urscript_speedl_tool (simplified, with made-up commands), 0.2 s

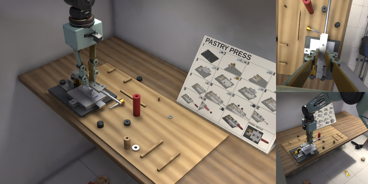R -196 712 1037, 1 100 -2, -71 0 -70, 23. Base. Camera 844, 0 60 80, 100 0 0

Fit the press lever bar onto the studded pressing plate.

speedl(in_tool([-0.087, -0.003, 0.038, -0.01, 0.01, 0.05]), a=5)
rq_move(255)
set_base([0.000, 0.000, 0.00])
